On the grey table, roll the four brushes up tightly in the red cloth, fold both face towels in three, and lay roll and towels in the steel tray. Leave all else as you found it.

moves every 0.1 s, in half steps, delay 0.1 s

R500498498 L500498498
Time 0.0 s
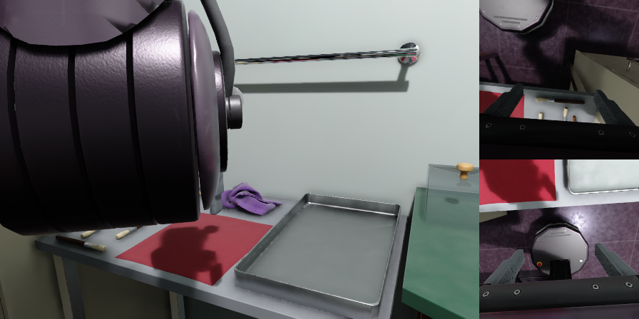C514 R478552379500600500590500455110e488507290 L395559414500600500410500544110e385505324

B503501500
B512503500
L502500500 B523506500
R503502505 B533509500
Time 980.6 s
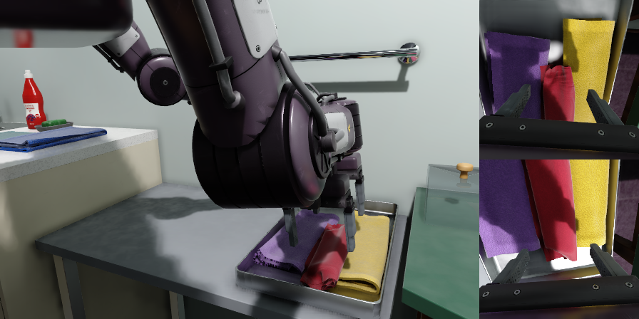C514 R536582399511599495587488453094e505517321 L553582436513599496586487451088e465503421

R505500506504500504500 L496502490503500503500
R505502506503500506500e513492518 L495502491503500503500
R504504507503500506500 L495502491503500506500
R504504507503500506500 L496504493503500506500
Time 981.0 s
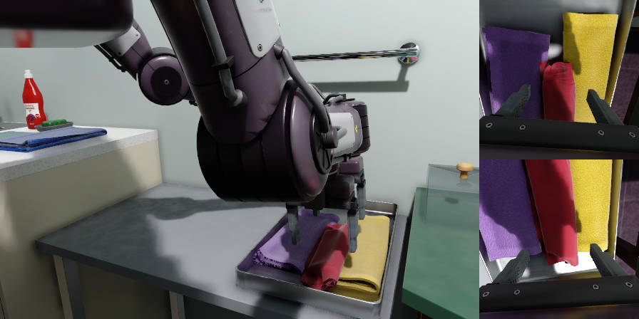C514 R537583401506600497588493453094e506516322 L553583434509600497587491451088e466503420

R504504504503500506500 L498504491503500503500
R504506504504500507500 L495506491501500504500
R504506504 L493504493503500506500
R501508501503500503500 L495504494
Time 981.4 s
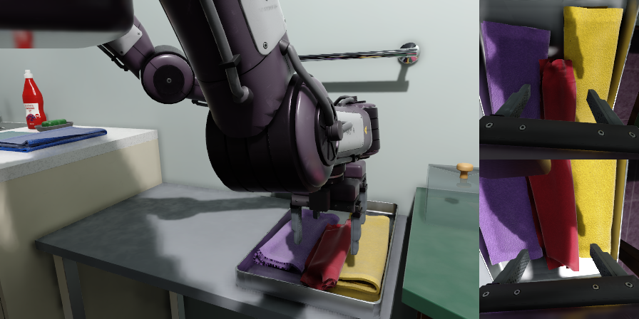C514 R538584402501600500588499452094e507515324 L553585432505600499587495451088e468502419

R501508501 L496508496501500501500
R500510500 L497510497501500501500
R500510500 L499508499
R499510499 L497508497501500501500
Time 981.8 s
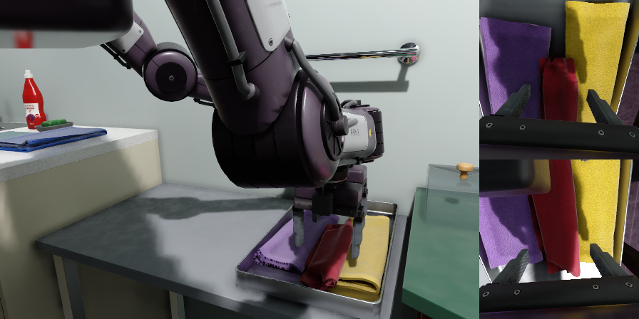C514 R539587403500600501588501452094e509515325 L552587432503600500587497451088e469501418

R499508499 L496508496
R499508499 L497508497501500501500
R499510499 L496508498
R499510499 L496508498501500501500
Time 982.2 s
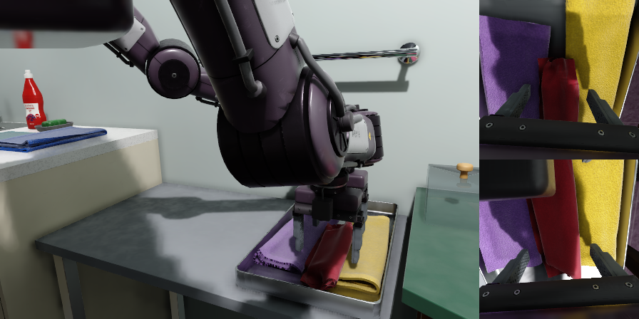C514 R539589403500600501588500452094e509514325 L552589432502600501587499451088e471500418

R499506499 L496506498
hold
hold
hold
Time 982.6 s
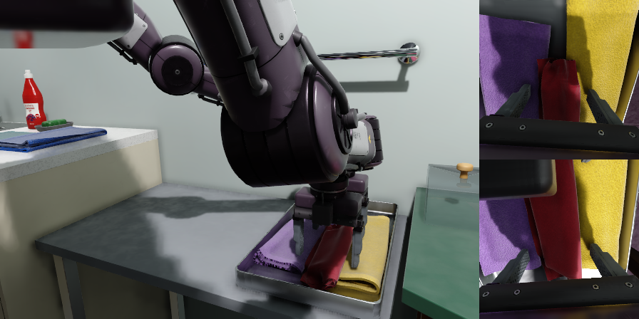C514 R539591403500600501588500452094e510514325 L552591432501600502587500451088e472499417

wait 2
R496500501500500500496 L493498501500500500496
R491502502 L490500501
R490500504499500499500 L490498501
R490498504 L489498502
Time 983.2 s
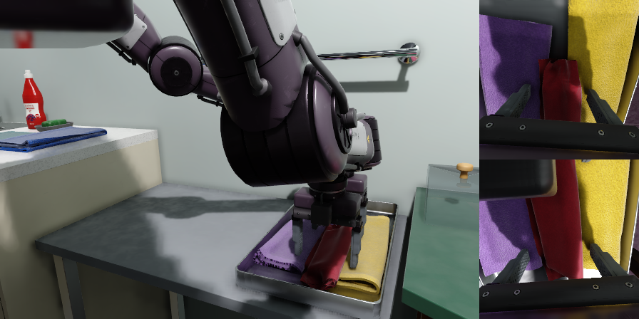C514 R538591404500600501588500452094e510514325 L552591432501600502587500451088e471499418

R490498504500500500496 L489498502
R490500504500500500496 L489498502499500501496
R490500501500500500496 L490496501
R491498502500500500496 L491496502501500501496
